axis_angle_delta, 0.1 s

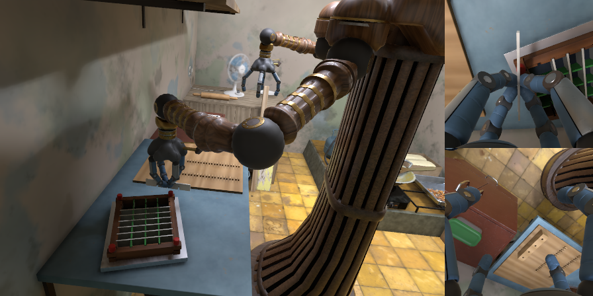R 372 -412 298, 0 0 -100, 0 100 0, 157, tips 0 -89 179, 89 0 179, 0 88 179, -88 0 179. L 600 343 104, -1 0 -100, -77 64 0, 7, tips 0 13 178, 13 -1 178, 0 -13 178, -13 1 178. Base. Camera 262 1150 665, 17 -89 -43, -97 -22 8

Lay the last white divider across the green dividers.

right position: 0.0 0.0 0.0; rotation: -0.41 0.91 0.08 0.1; gripper: 15.8; thumb: 0.0 0.0 0.0; index: 0.0 0.0 0.0; middle: 0.0 0.0 0.0; ring: 0.0 0.0 0.0
left position: 3.2 4.7 -0.3; rotation: 0.02 -0.03 1.00 13.0; gripper: 0.0; thumb: 0.0 -0.7 -0.4; index: -1.0 0.3 -0.5; middle: -0.2 1.0 -0.5; ring: 1.0 -0.2 -0.5
base: 0.0 0.0 0.0
